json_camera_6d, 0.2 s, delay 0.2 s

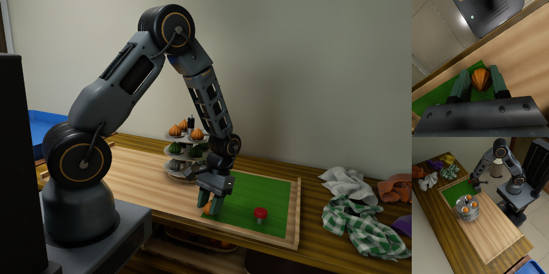R 9 200 792, -23 97 10, -74 -24 62, 37. Base. Camera 466, 7 -95 -30
{"arm": {"position": [0.009, 0.200, 0.792], "rotation": [-0.627, -0.071, -0.775, -0.743, -0.243, 0.623], "gripper": 0.037}, "base": [0.000, 0.000, 0.000]}

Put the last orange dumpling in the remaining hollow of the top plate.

{"arm": {"position": [0.012, 0.168, 0.791], "rotation": [-0.627, -0.071, -0.776, -0.743, -0.244, 0.623], "gripper": 0.036}, "base": [0.000, 0.000, 0.000]}
